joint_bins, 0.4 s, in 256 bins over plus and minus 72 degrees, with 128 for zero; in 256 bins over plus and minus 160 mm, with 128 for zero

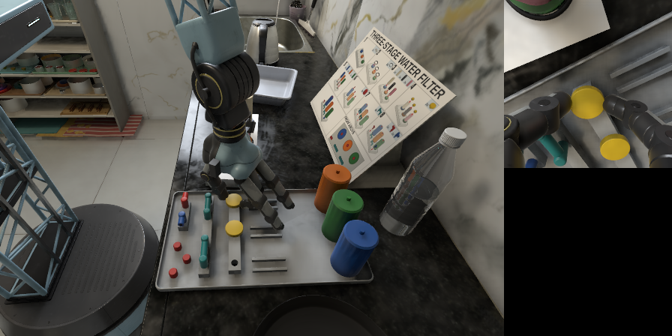R joints 12 50 -11 111 25 19 -9, 633 -213 37, 3 -2 -100, 84 -54 3, 32, tips 0 -29 175, 30 121 160, 0 26 178, -30 121 160. Torso joints 625. Base. Camera 618 -618 516, 9 72 -69, 99 -10 3

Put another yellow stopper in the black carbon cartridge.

127 124 127 130 126 130 127 26 128 130 128 128 121 133 128 125 127 128 121 133 128 128 128 128
